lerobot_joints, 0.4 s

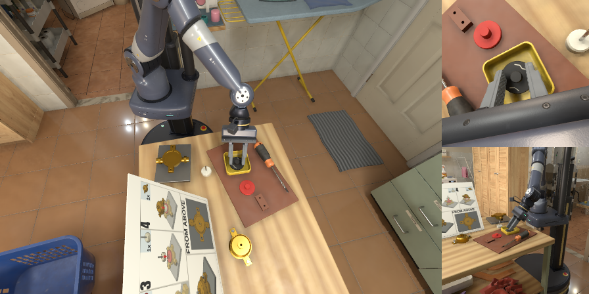R joints -58 42 87 -50 41 -88, 438 396 896, 60 1 -80, 3 -100 0, 32. Torso joints 462. Base. Camera 774 362 1507, -53 -3 -84, -7 100 0
{"j1.pos": -58.0, "j2.pos": 41.5, "j3.pos": 87.2, "j4.pos": -49.8, "j5.pos": 40.7, "j6.pos": -87.7, "grip.pos": 29, "t1.pos": 461.8, "forward.pos": 0.0, "left.pos": 0.0, "turn_left.pos": 0.0}

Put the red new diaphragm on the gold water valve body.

{"j1.pos": -58.3, "j2.pos": 38.1, "j3.pos": 88.0, "j4.pos": -49.4, "j5.pos": 41.1, "j6.pos": -87.9, "grip.pos": 29, "t1.pos": 461.9, "forward.pos": 0.0, "left.pos": 0.1, "turn_left.pos": 0.0}
